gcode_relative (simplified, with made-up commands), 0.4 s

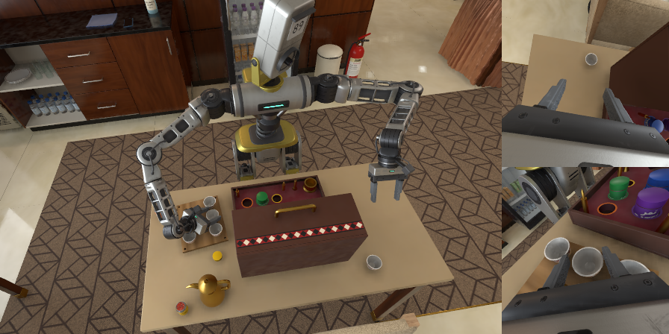R 299 -298 48, -55 63 -55, 76 66 0, 61. L 474 314 259, 48 -4 -87, -9 -100 0, 70. Base. Camera 950 -186 1105, -64 6 -77, 16 99 -5

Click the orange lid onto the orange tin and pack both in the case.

T1 G91 G1 X0.9 Y22.4 Z36.4 A-1.9 B-1.6 C-3.5 S60.9
